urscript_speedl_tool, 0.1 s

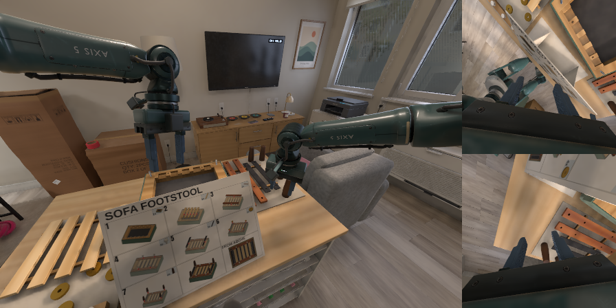R 174 377 395, 7 99 12, -87 0 50, 50. L -151 208 307, -3 96 -28, 56 25 79, 60. Base. Camera 582, 0 52 86, 100 0 0

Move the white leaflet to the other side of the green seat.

speedl(in_tool([0.004, 0.004, 0.056, 0.01, -0.02, 0.03]), a=5) # right
rq_move(138) # right
speedl(in_tool([0.012, 0.043, 0.024, 0.13, -0.18, -0.66]), a=5) # left
rq_move(116) # left
set_base([0.000, 0.000, 0.00])
